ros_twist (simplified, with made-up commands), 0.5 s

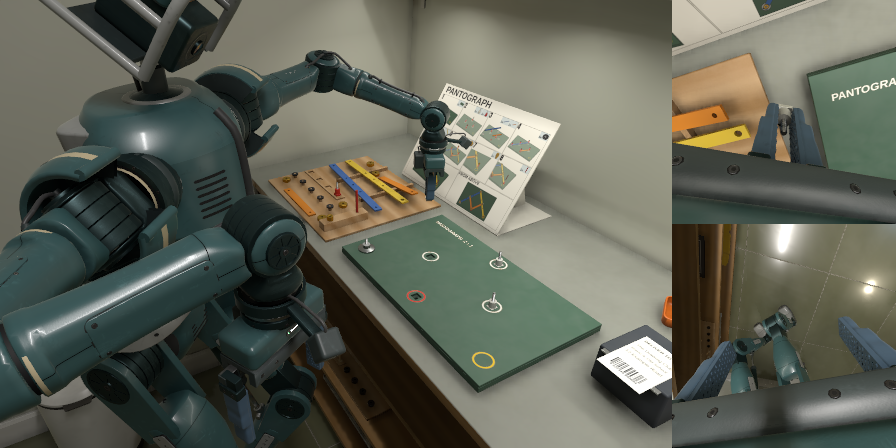R 311 -313 231, -1 0 -100, -38 -92 0, 110. L 435 502 72, 0 1 -100, 18 -98 0, 14. Base. Camera 466 -663 676, -20 83 -52, 97 22 -3

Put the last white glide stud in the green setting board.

right_twist: {linear: {x: 0.000, y: 0.000, z: 0.000}, angular: {x: 0.00, y: 0.00, z: 0.00}}
right_gripper: {position: 0.110}
left_twist: {linear: {x: 0.023, y: -0.249, z: 0.001}, angular: {x: -0.01, y: 0.00, z: -1.27}}
left_gripper: {position: 0.000}
cmd_vel: {linear: {x: 0.000, y: 0.000}, angular: {z: 0.000}}
